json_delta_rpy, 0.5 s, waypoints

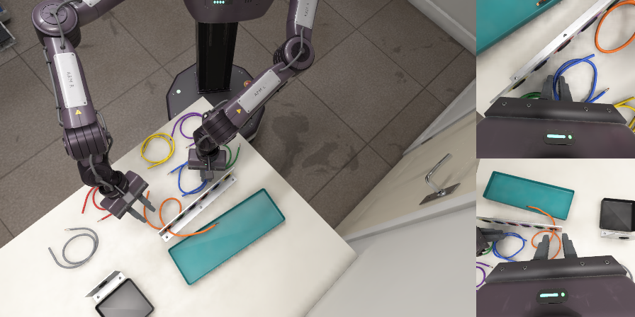R 686 -318 156, 40 40 -82, 71 -70 0, 26. L 573 -137 29, 29 -5 -96, -19 -98 0, 11. Camera 894 -195 1136, -31 14 -94, 17 98 9

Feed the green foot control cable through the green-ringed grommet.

{"right": {"position": {"x": 0.0, "y": 0.1, "z": 0.0}}, "left": {"position": {"x": -6.1, "y": 2.8, "z": 25.3}, "grip": 0.23}}
